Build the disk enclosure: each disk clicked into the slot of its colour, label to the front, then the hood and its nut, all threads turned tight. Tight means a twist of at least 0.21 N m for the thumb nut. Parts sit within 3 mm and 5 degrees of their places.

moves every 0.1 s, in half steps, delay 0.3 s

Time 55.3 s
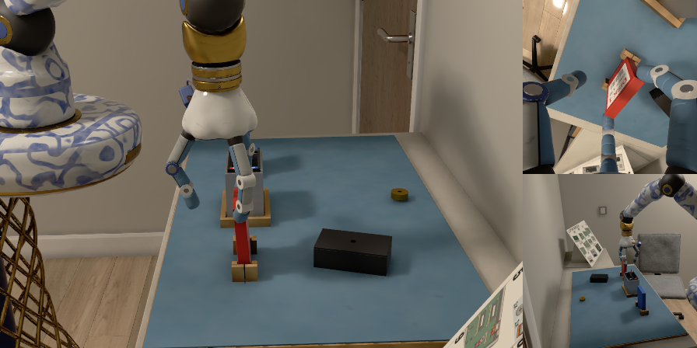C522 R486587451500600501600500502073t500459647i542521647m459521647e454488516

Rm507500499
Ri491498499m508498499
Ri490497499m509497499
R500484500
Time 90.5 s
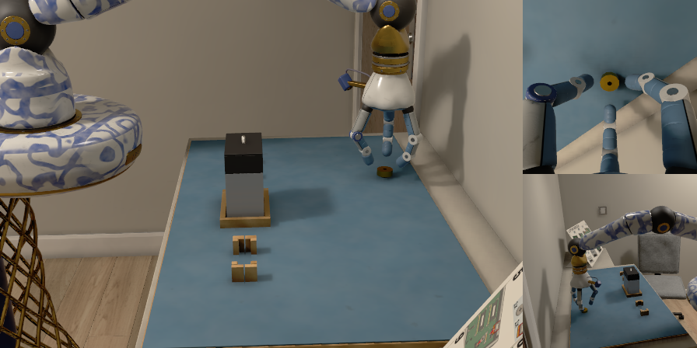C522 R553602525500600500596500529045t500469647i526515647m474515647e478516548

R499516499
hold
hold
Rt500503500i497498500m503498500
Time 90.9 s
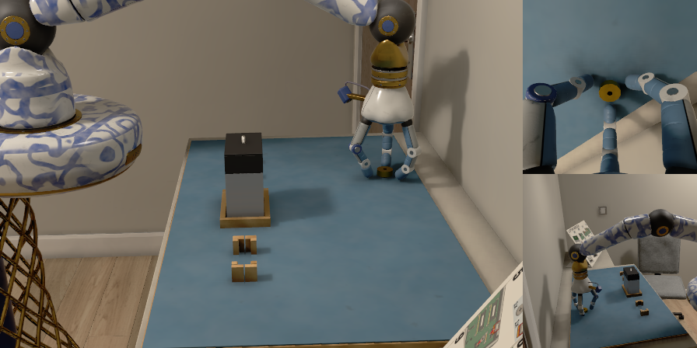C522 R552609525500600501596500529045t500469647i526515647m474515647e479519548

Rt500505500i495497500m505497500
Rt500505500
Rt500505500i495497500m505497500
Rt500505500i495497500m505497500
Rt500505500i495497500m505497500
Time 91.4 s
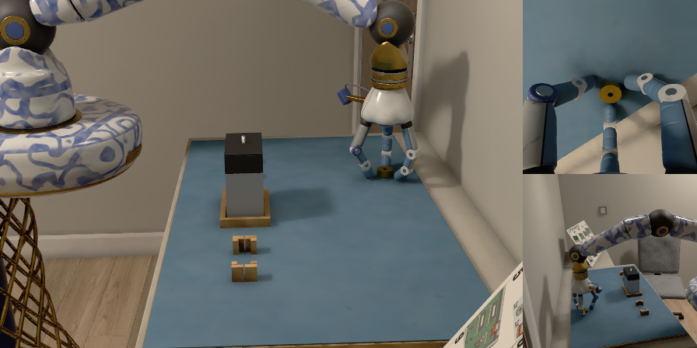C522 R552609525500600501596500529040t500472647i524514647m476514647e479519548

Rt500505500i495497500m505497500
Rt500505500i495497500m505497500
Rt500503500i499500499m501500499
Rt500504498i493496496m507496496
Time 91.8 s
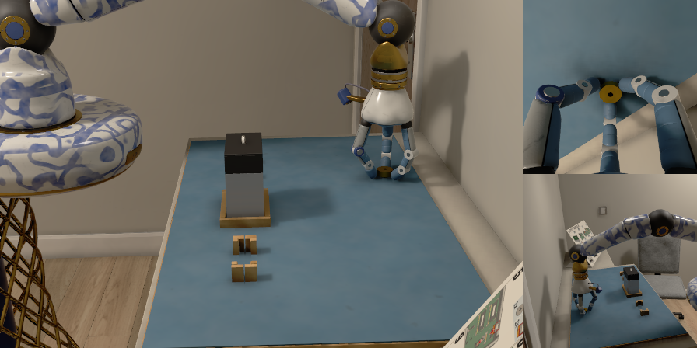C522 R552609525500600501596500529027t500478647i518510647m482511647e479519548

Rt500508495i488493493m512493493
Rt500511495i484491492m516491492
Rt500511495m515492493
hold
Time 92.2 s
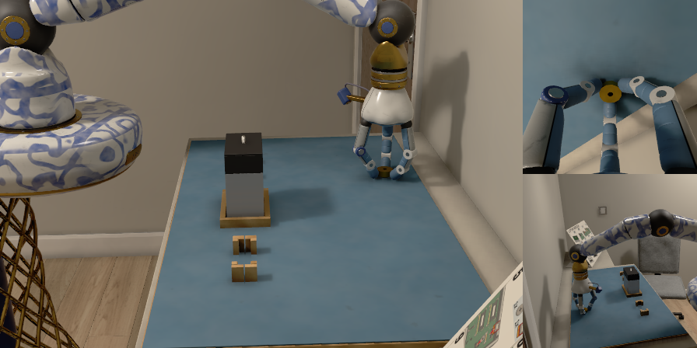C522 R552609525500600501596500529023t500481647i517510647m483510647e479519548

Rm514493493
hold
hold
R499472499
